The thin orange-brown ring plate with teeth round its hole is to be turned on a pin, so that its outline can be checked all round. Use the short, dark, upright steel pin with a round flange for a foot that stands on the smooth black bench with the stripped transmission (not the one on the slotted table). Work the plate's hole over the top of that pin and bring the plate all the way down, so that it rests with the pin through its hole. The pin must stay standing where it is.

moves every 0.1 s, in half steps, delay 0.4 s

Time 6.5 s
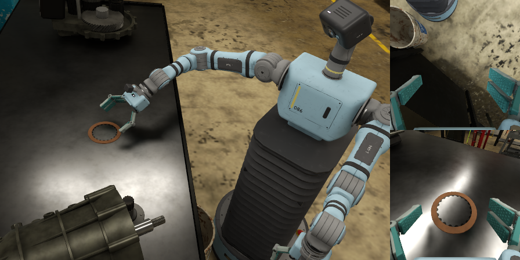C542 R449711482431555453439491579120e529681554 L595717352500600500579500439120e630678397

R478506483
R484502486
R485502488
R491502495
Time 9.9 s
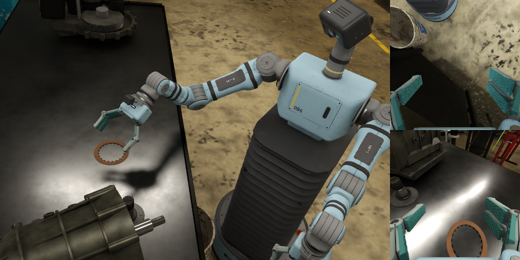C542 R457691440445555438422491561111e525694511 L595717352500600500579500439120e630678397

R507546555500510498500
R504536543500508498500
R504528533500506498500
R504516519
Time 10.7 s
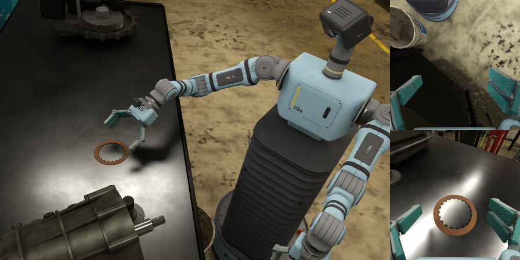C542 R460707459437554445430491571120e529697537 L595717352500600500579500439120e630678397

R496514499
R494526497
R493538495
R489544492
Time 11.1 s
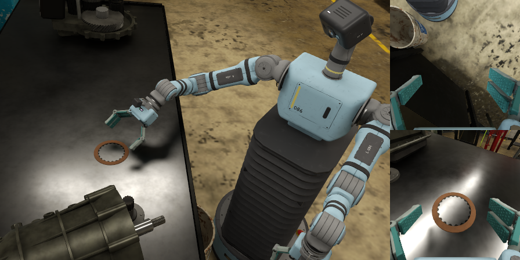C542 R460707459437555445430491571120e529697537 L595717352500600500579500439120e630678397

R483540488
R482532482
R483516480502502500500
R481504479
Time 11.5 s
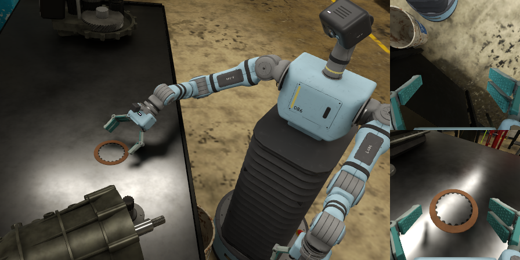C542 R458714458437555445430491571120e531700534 L595717352500600500579500439120e630678398

R482502484
R486502486
hold
hold
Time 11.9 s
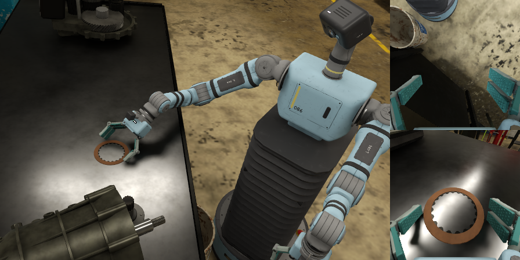C542 R454718455437556446430491571120e531703526 L595717352500600500579500439120e630678398

R498502500500500502500
hold
hold
R498502500500502500491
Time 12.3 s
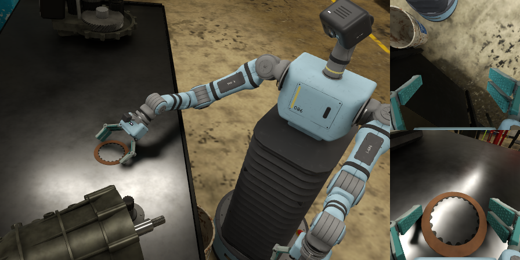C542 R452719453437556445430491571120e531703523 L595717352500600500579500439120e630678398

hold
hold
hold
hold
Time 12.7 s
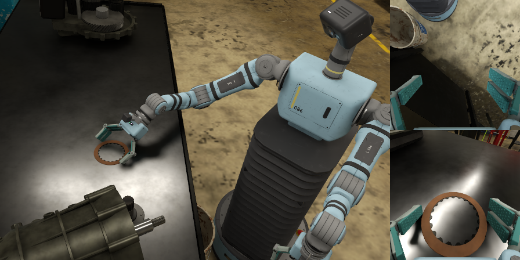C542 R452719453437555445430491571120e531703524 L595717352500600500579500439120e630678397

hold
R498502498
R501486492
R506468485
R512442473500496500500
R517422464500490502500
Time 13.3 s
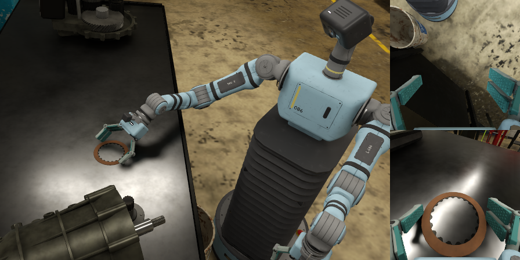C542 R452718453437555446431491572116e531703523 L595717352500600500579500439120e630678397

R523410449500484502500
R529414433500480500500
R535426418500476500500
R538442408500476500500
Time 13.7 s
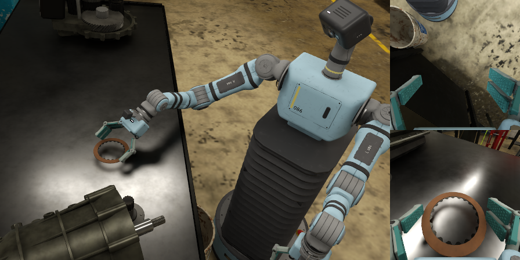C542 R454708448438555444429491570116e529701519 L595717352500600500579500439120e630678397

R543462401498476500500
R546478397498476500500
R546492397498478502500
R546498399498478502500
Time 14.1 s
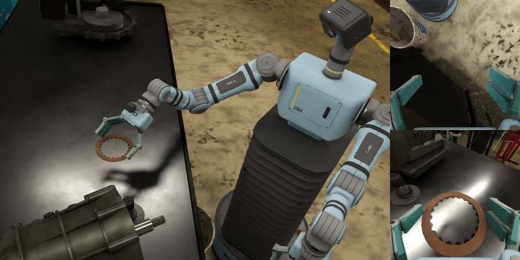C542 R461693432448556435419490558116e527695503 L595717352500600500579500439120e630678398

R542502409498480500500
R537502420498484500500
R531502433498486500500
R526500443498488502500
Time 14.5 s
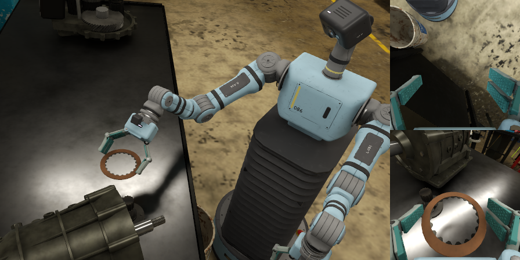C542 R470690410459555427410490543116e531690486 L595717352500600500579500439120e630678398

R520500454500490502500
R515502466500494500500
R508502483
R503502496
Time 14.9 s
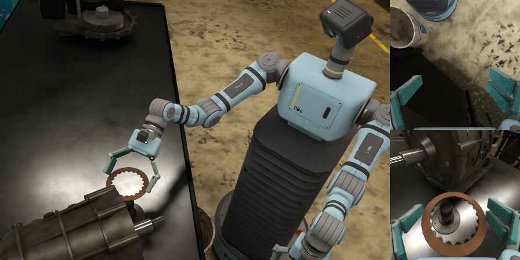C542 R477690395468555423406491533116e534685477 L595717352500600500579500439120e630678398

hold
hold
hold
R500512500500498500500
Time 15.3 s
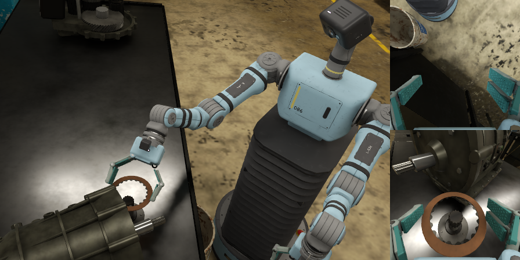C542 R479690390470555422405491530116e536683473 L595717352500600500579500439120e630678398

R500526500
R502538502
R502548502
R502552500
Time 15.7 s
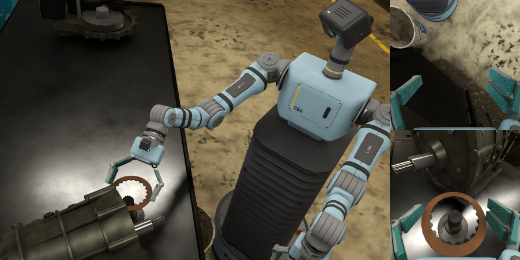C542 R479691390470555422405491530116e536683474 L595717352500600500579500439120e630678397

R502556500
R502552500
R498546498
R495538495
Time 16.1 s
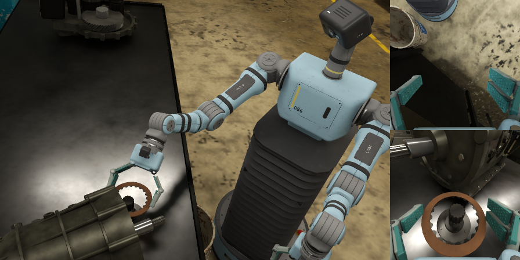C542 R479700390471555422405491529116e537688475 L595717352500600500579500439120e630678397

R491530493500500500500
R491524495
R495518495500500500500
R496512497
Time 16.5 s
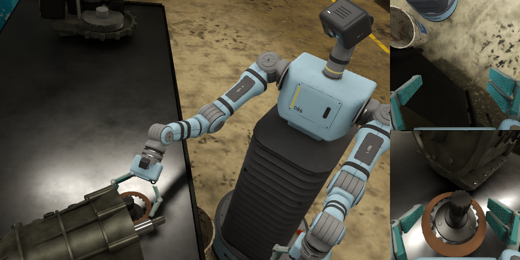C542 R478710390471555422405491529116e538690476 L595717352500600500579500439120e630678397

R498510498
hold
R500502500
hold
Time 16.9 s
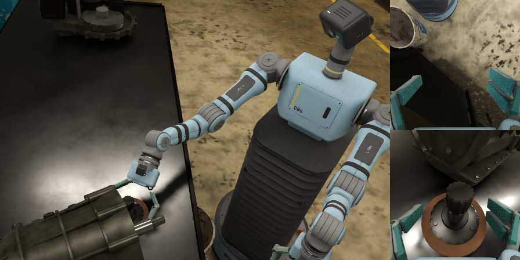C542 R477715388471555421405491529116e537688475 L595717352500600500579500439120e630678397

hold
R500502500500500500510
hold
R501496506
R506482517
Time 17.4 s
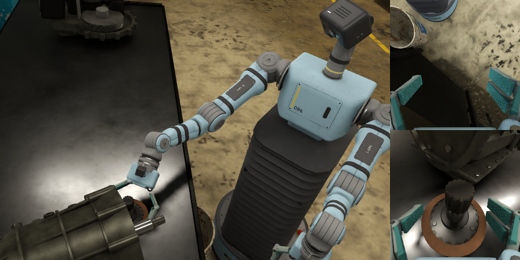C542 R477715388471555421405491529116e537688475 L595717352500600500579500439120e630678397

R510464534
R514448548502500500500
R519440557504500499500
R518438561504498499500
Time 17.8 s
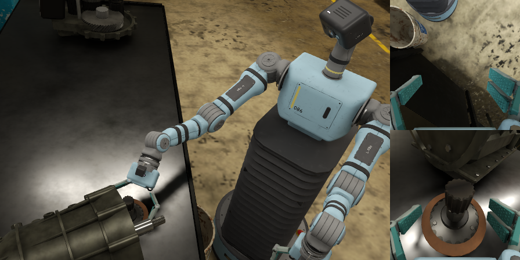C542 R477714390471555422405491529120e537690476 L595717352500600500579500439120e630678397

R518438559504498497500
R515442552504498497500
R514452546504498497500
R511460538504498499500
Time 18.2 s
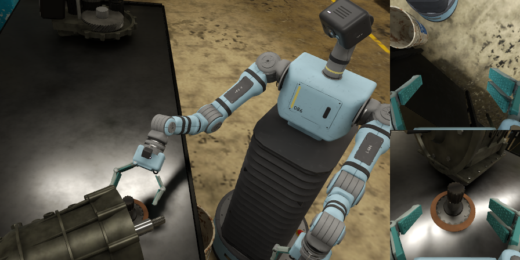C542 R481703401470556423405491530120e536696484 L595717352500600500579500439120e630678397

R509472525
hold
hold
R500500500
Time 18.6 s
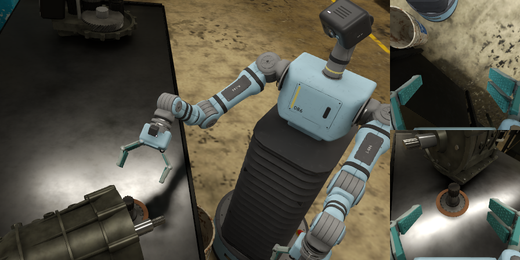C542 R484692411471558424405491530120e533696489 L595717352500600500579500439120e630678397

hold
hold
hold
hold
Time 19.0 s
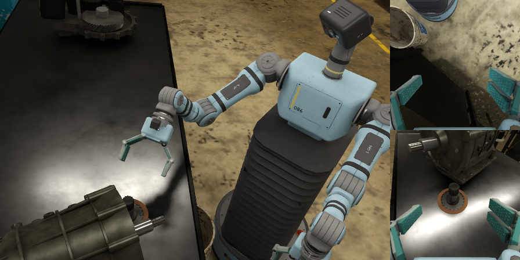C542 R484691412472559424405491529120e532695490 L595717352500600500579500439120e630678397

hold
hold
hold
hold
